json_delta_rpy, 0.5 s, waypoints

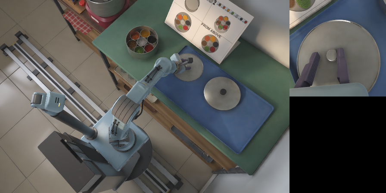R 582 -52 25, 72 -35 -60, -44 -90 0, 38. Base. Camera 54 -316 1166, 20 27 -94, 69 -73 -6

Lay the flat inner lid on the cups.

{"arm": {"position": {"x": 0.0, "y": 0.0, "z": 0.3}, "grip": 0.00}, "base": {"forward": 0.0, "left": 0.2, "turn_left": 0.0}}
